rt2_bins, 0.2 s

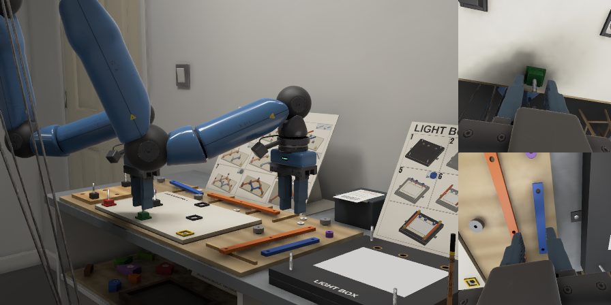R 451 -440 933, 0 0 -100, 0 -100 0, 32. L 304 -62 895, 0 0 -100, -1 -100 0, 32. Base. Camera -429 -1256 1248, 64 75 -16, 76 -65 -1

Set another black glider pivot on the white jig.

0 128 128 128 128 128 128 166 129 135 147 127 127 128 169 128 128 128
